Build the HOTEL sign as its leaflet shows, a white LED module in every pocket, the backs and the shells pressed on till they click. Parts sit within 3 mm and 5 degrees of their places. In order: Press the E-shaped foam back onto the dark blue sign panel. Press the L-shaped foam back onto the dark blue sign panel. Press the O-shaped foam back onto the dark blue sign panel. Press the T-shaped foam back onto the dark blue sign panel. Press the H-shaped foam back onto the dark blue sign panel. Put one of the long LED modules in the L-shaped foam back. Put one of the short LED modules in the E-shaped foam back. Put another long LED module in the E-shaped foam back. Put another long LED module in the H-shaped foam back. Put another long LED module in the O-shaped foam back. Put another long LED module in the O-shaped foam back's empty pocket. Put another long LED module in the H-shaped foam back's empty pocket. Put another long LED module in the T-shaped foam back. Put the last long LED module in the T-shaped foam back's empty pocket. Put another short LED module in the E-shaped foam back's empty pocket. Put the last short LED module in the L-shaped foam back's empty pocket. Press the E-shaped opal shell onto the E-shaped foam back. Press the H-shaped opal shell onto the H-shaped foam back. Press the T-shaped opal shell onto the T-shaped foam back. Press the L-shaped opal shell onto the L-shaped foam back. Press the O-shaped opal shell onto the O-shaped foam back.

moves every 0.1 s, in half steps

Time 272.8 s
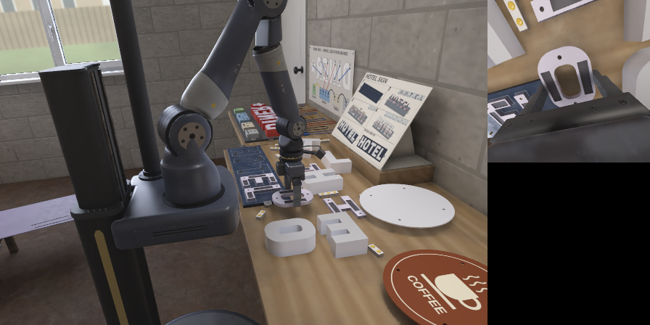C522 R520622477501600500513500401089e503482469

R448490598
R452496602
R454502601
R455502603
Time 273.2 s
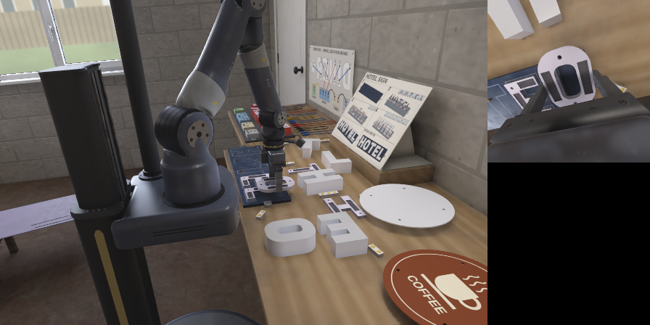C522 R509621499500600500513500401089e493482483

R457502607
R461504606
R465504605
R467502608
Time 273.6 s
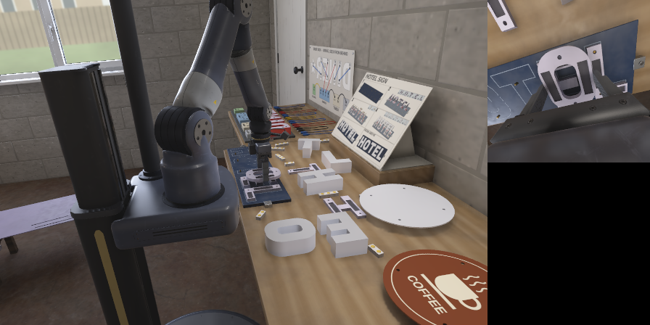C522 R502621519500600500513500401089e484486495

R471502608
R472504610
R476504608
R477502610
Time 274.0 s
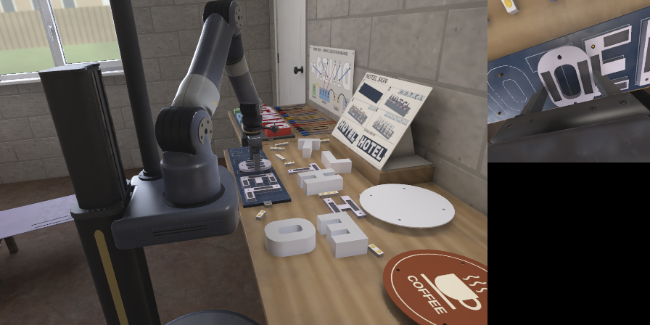C522 R495622546500600500513500401089e478493505

R482504607
R485504605
R489504594
R491504577
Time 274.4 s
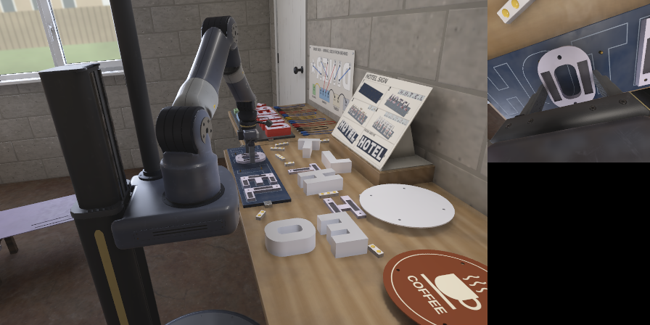C522 R491623569500600500513500401089e475503515

R493506551
R496506531
R499504512500502500500
R499502503
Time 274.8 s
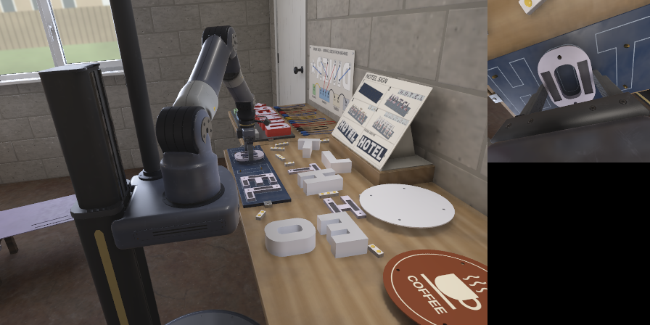C522 R490624577499600500513500401089e474508518

R499502498
hold
hold
hold
R499502498502498499500
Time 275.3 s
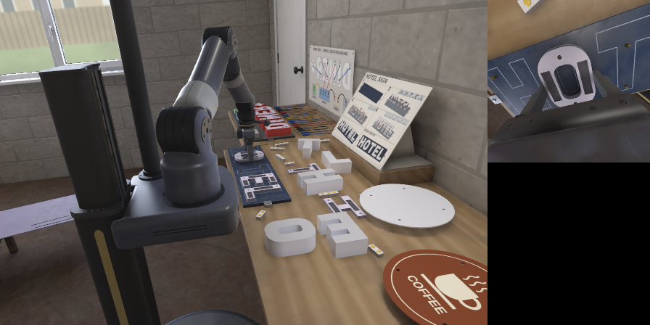C522 R490625577499600500512500401089e474508519

R497506499
R496510497
R497514499
R499514498
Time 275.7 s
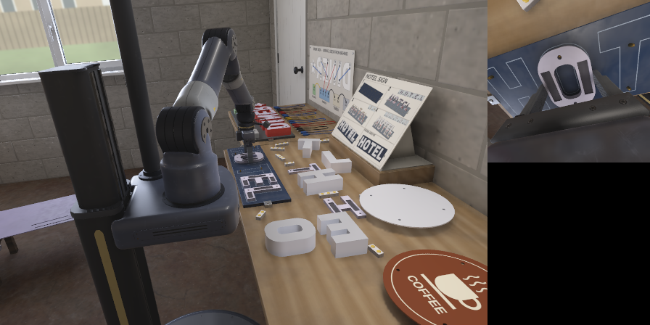C522 R490627577500600500513500401089e474510519

R499514498
R501516497
R501522497
hold
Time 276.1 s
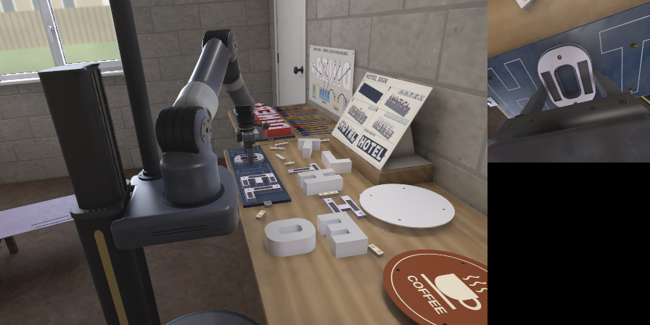C522 R490628577500600501513501401089e474511520

hold
R498510496
R499500498
R499498498
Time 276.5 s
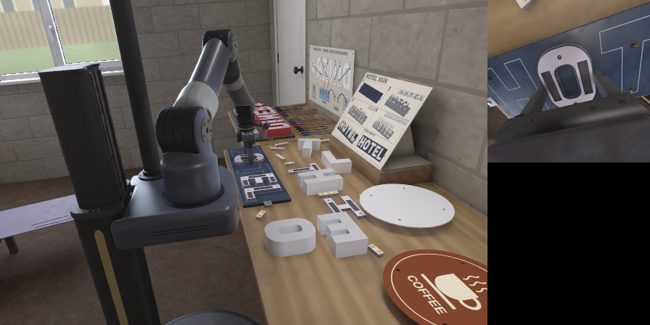C522 R490628577500600501513501401089e474510520

hold
R499496498
hold
R499496498500500500510
R499496498500500500509
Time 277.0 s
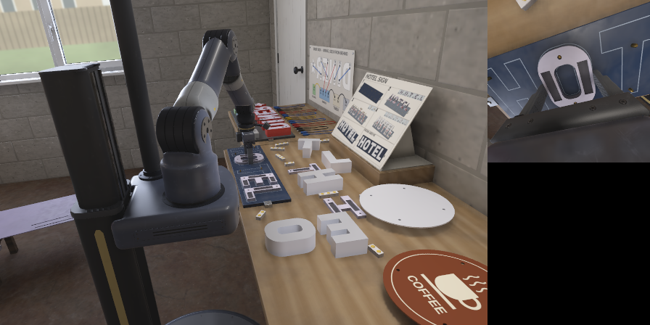C522 R490628577500600501513501401095e474510520

hold
hold
R501498497
R503486496
R508472494
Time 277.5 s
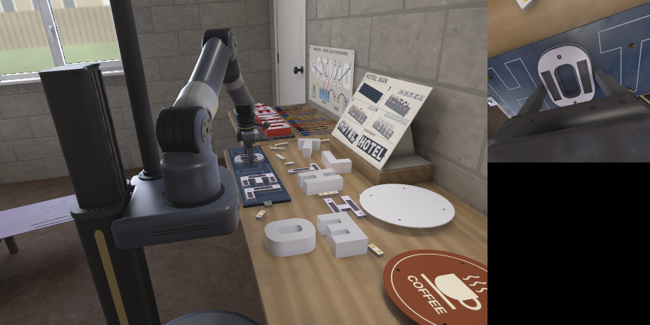C522 R490627577500600500513500401098e474509519

R530468480
R554476465500500500460
R573486454500500500460
R586492448500500500460
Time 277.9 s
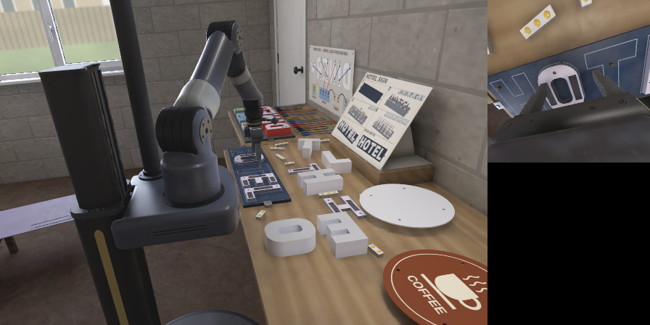C522 R500622571500600501513501401086e480505514

R592496442500502500460
R592500442500502500460
R590502443500500500468
R589502446
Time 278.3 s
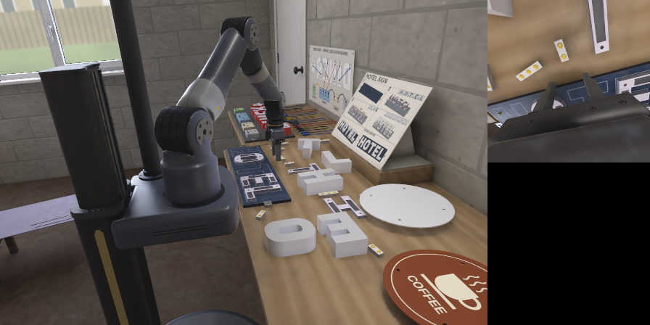C522 R521621559499600501512501401050e491503508

R588502444
R586504445499502498500
R574504452
R559506462
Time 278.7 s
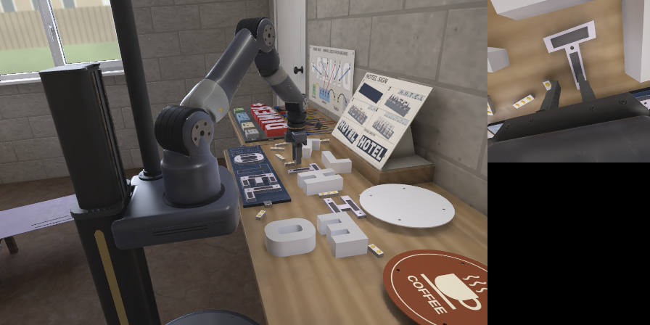C522 R539623548500600501512501401036e501505502

R541504474500500500500
R524504485
R510502493
R502502495
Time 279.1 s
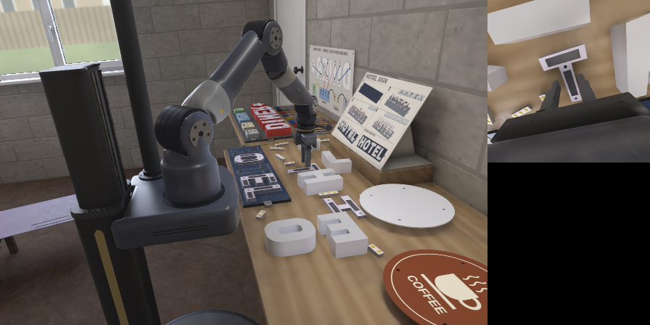C522 R545624544499600501512501401036e505506500

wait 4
R497498499
hold
R497498499
hold
hold
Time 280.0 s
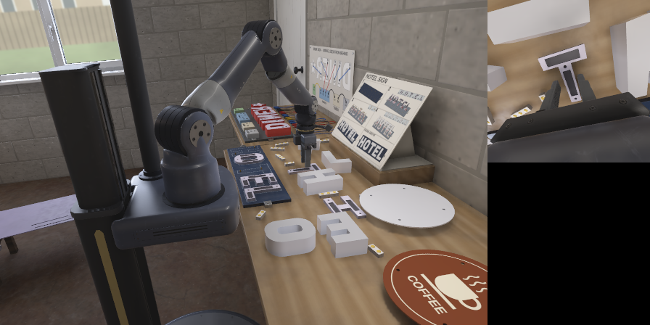C522 R545624544500600501512501401036e505506500

R499514498
R500530500
R500532500
R499524498
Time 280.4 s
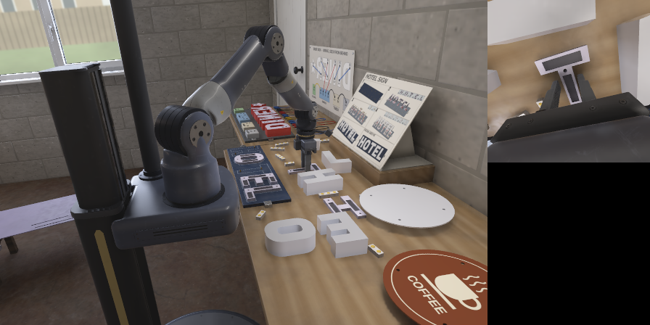C522 R545630544500600500512501401036e506510501

R498512496
hold
hold
R499498498500500500473
hold
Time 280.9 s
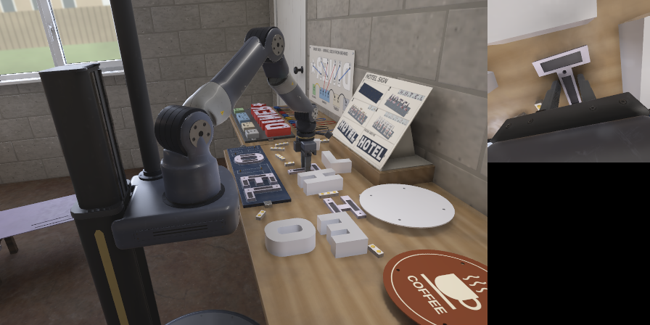C522 R545631544500600501512501401035e507511502

hold
hold
hold
hold
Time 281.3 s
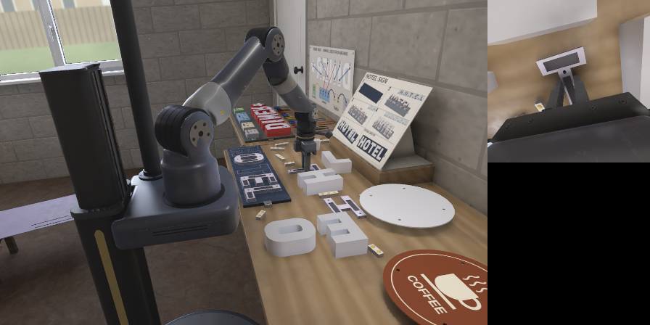C522 R545631544500600500512501401020e507511502

R497494499
R493482499
R482472500
R459464504
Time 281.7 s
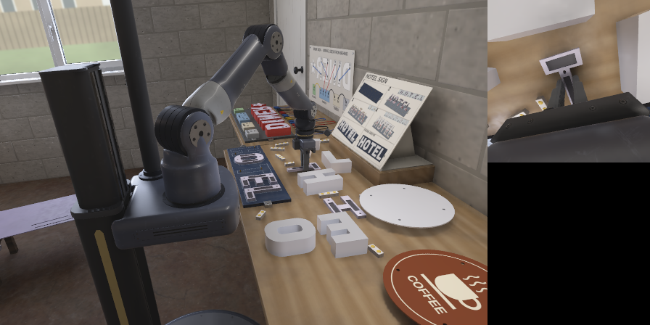C522 R544629544500600500512501401018e505508501

R435462505
R416466508
R406478507
R403490508
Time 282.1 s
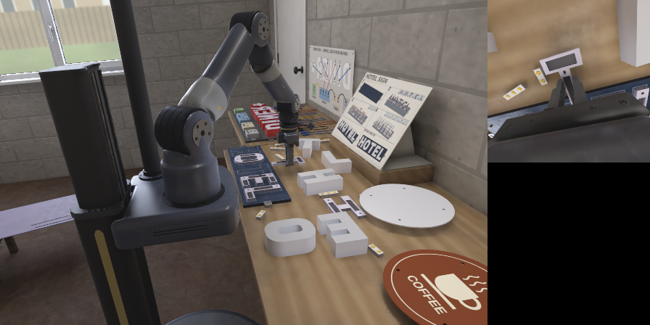C522 R527622546500600501512501401018e495499502

R400498508
R404504508
R409506507
R421506505500498500500
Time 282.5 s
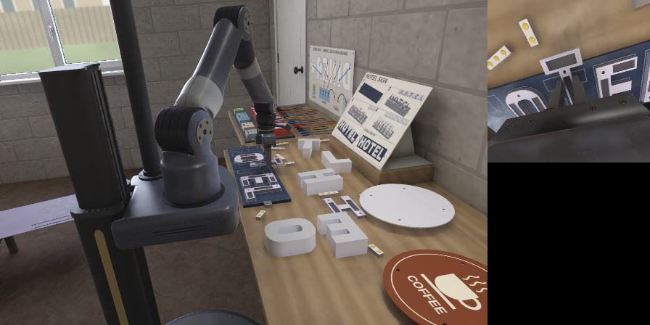C522 R506622548500600500512500401018e484496505

R437506504
R458506502
R476504501
R488504499
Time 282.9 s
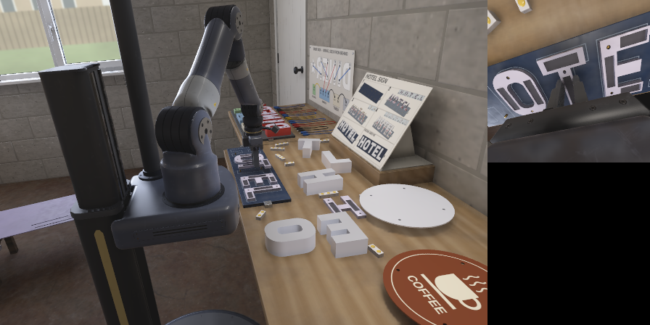C522 R496624549500600500513500401019e479495507

R497504499
hold
R502500499
hold
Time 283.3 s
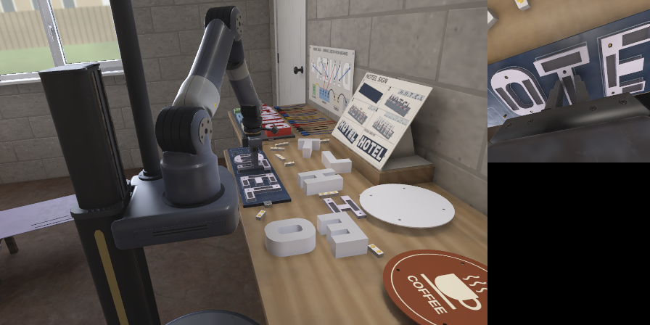C522 R496625549500600500513500401024e479496508

R499500498
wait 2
R499500498
R499502498
R499508498
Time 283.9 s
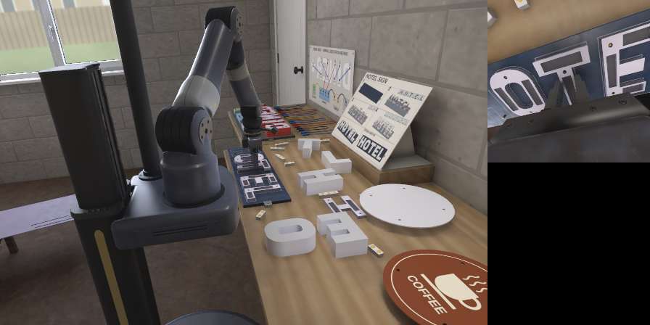C522 R496625549500600500513500401025e479496508

R501514497
R501516497
R499516498501500502500
R499512498
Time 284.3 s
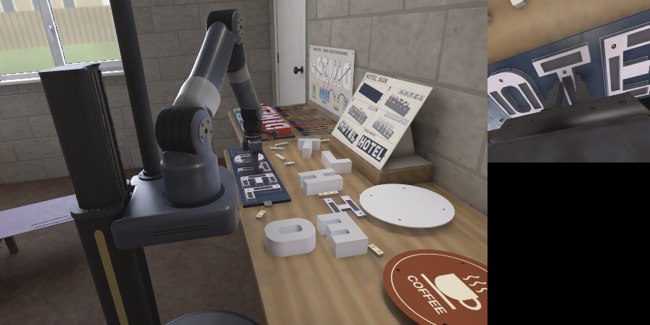C522 R496628549500600500513500401025e480498509

R499516498
hold
R499514498
R499506498
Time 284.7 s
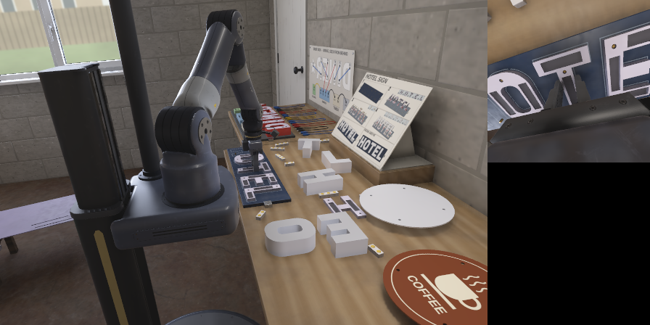C522 R496628549500600500513500401025e480498509

R499496498
hold
R499494498
hold
hold
R499498498500500500500
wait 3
R499498498500500500510
R499498498500500500509
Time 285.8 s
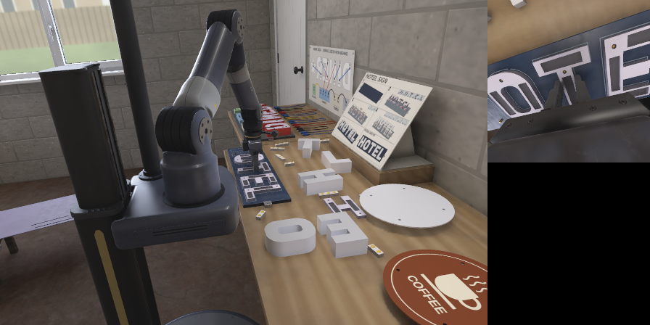C522 R496628549500600500513500401025e480498509

hold
hold
hold
hold
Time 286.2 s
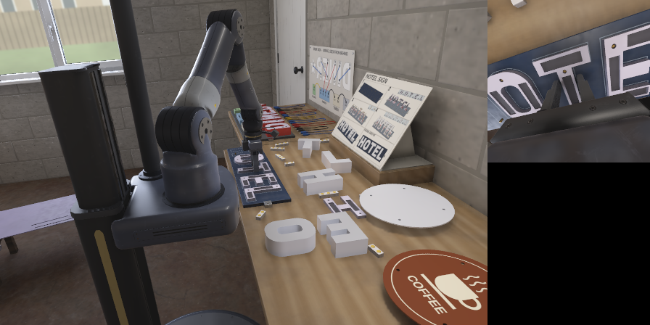C522 R496628549500600500513500401034e480498509

R501492497
R502476495
R511462483
R531458461
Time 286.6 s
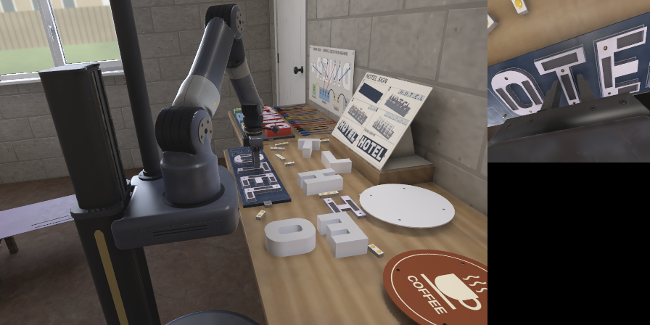C522 R498622547500600501513501401034e479494506

R550460437
R561470423
R567482417
R568490414
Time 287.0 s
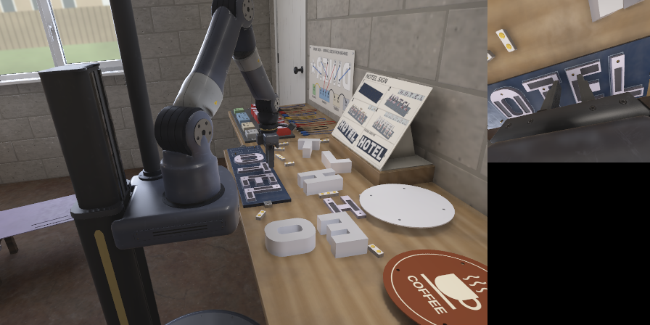C522 R511617530500600501513501401034e486487495

R569494412
R570496413
R570498411
R568498414
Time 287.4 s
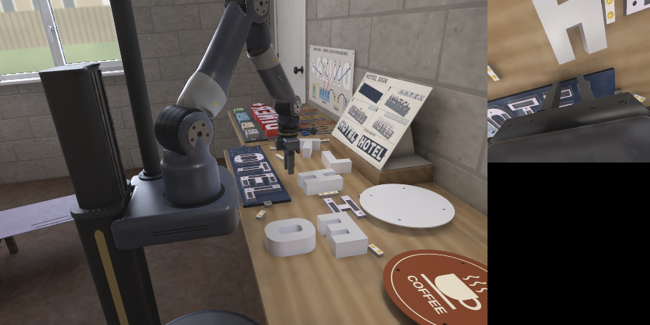C522 R526617511500600501513501401034e496485485

R567498413
R569498412
R569498412
R569500412
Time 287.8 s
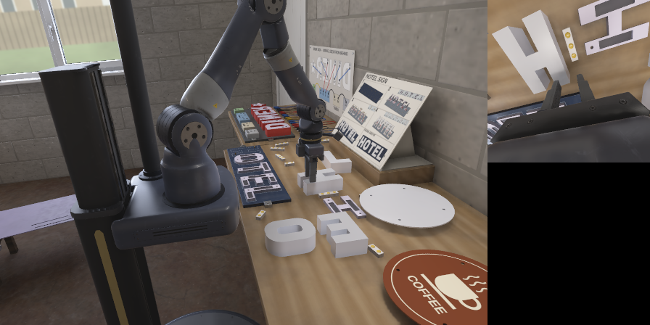C522 R541616493500600501513501401034e505485473

R569504412
R570510413
R563516422
R552522432
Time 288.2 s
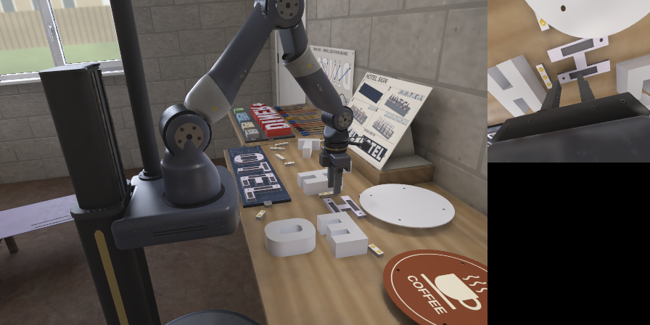C522 R554618477500600501513501401034e513488463

R538524448
R523522470
R509518486
R503510496
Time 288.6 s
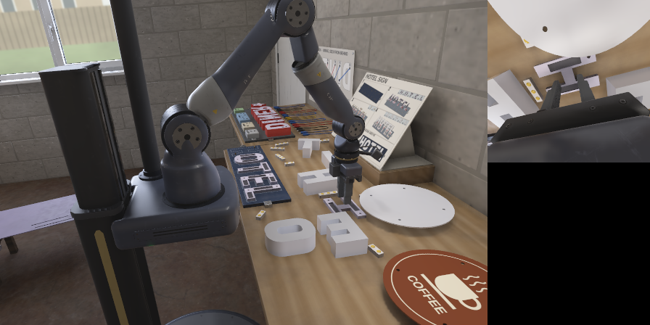C522 R560624469500600500513500401034e519493459

R500502500
hold
hold
R497516499
R499532498
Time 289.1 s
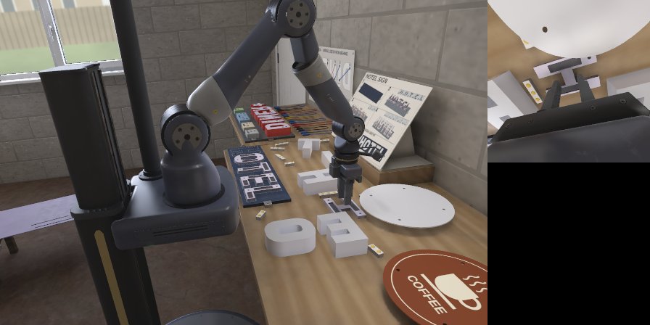C522 R560625470500600500513500401034e520494459

R500534500
R497526499
R497514499
hold
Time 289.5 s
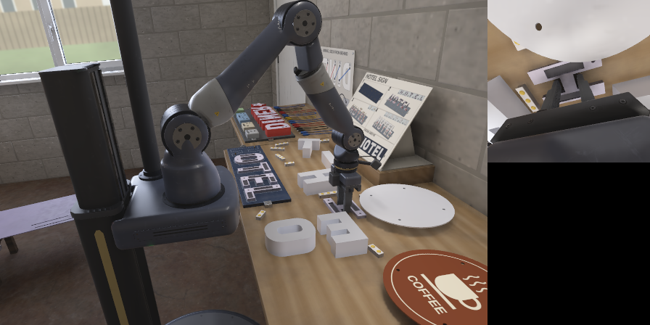C522 R560631470500600500513500401034e523498460

hold
R497498499500500500474
hold
hold
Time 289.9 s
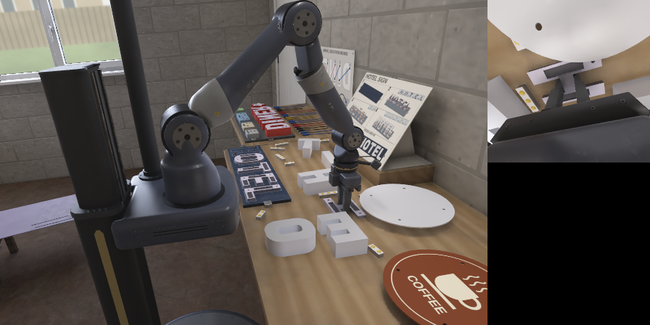C522 R560631470500600500513500401023e523498460

R499500498
hold
R499498498
R497496499
R488494502
R478488505
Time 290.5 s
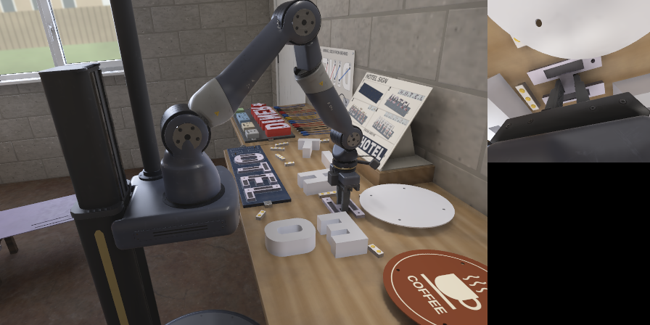C522 R559630470500600500513500401023e523498460

R478470509500498500500
R482454514500496500500
R478438535500488500500
R469434557500480500500
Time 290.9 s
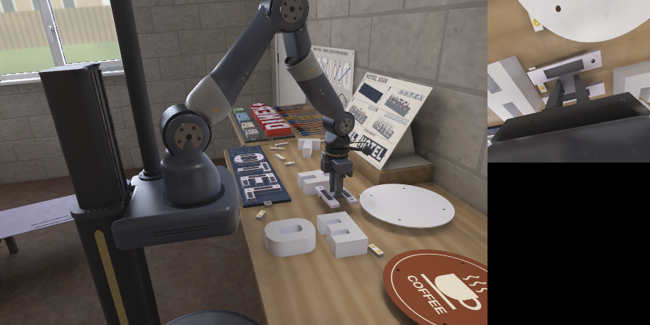C522 R554620476500600500519500402023e516491462

R459442576500474500500
R452458589501470502500
R448478595501468502500
R448492595500468500500
